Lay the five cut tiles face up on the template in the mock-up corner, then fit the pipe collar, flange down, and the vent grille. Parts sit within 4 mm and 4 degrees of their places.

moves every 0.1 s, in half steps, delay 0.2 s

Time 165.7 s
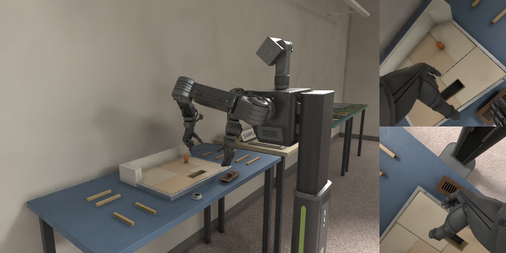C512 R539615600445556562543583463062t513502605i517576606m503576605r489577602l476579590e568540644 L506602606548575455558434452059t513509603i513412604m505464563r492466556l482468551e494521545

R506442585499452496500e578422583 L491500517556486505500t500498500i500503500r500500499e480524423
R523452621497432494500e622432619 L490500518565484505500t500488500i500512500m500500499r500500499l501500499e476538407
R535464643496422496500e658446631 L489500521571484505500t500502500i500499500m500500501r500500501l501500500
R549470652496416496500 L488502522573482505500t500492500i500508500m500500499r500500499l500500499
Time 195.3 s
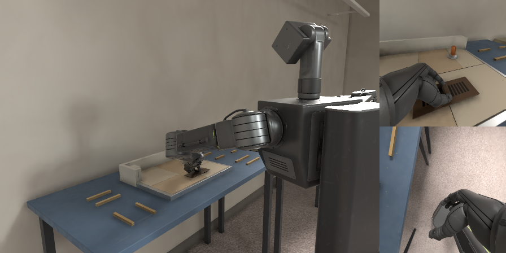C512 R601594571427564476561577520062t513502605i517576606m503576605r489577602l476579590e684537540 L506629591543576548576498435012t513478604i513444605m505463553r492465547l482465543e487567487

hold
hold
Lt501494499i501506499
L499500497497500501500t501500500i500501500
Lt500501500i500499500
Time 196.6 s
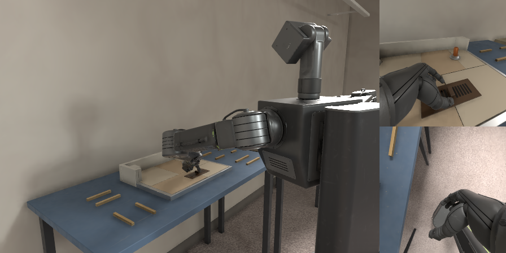C512 R601594571427564476561577520062t513502605i517576606m503576605r489577602l476579590e684537540 L503625588543577548576498435028t513489605i513433605m505463557r492465549l481466545e484565484

L459402453m500500503r500500502l500500502
L465408458m500500502r500500503l501500503
L472426466r500500502
L484452479
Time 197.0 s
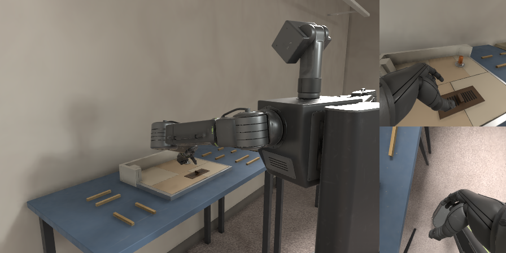C512 R601595571427564476561577520062t513502605i517576606m503576605r489577602l476579590e684537540 L496612581543577548576499435033t513492604i513430605m505463561r492466554l482467548e476556477

L491476487
hold
hold
hold
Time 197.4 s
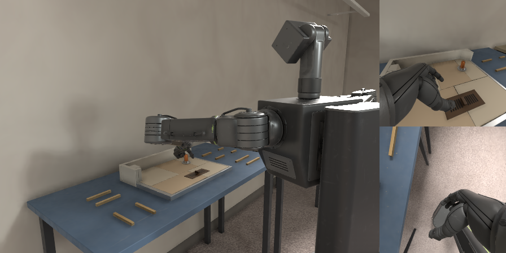C512 R601594571427564476561577520062t513502605i517576606m503576605r489577602l476579590e684537540 L494605578543577548576498435033t513492604i513430605m505463562r492466555l482467550e472550472

hold
hold
hold
hold
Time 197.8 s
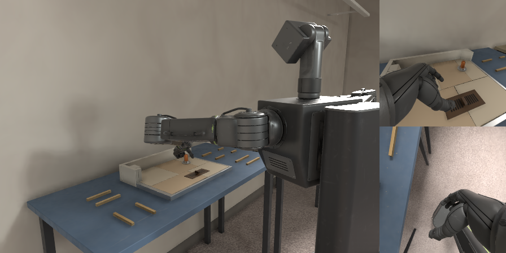C512 R601594571427564476561577520062t513502605i517576606m503576605r489577602l476579590e684537540 L494604578543577548576498435033t513492604i513430605m505463562r492466555l482467550e472550472

hold
hold
hold
hold
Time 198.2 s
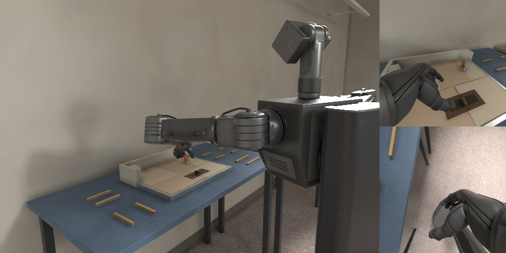C512 R601594571427564476561577520062t513502605i517576606m503576605r489577602l476579590e684537540 L494604578543577548576498435033t513492604i513430605m505463562r492466555l482467550e472550472

done
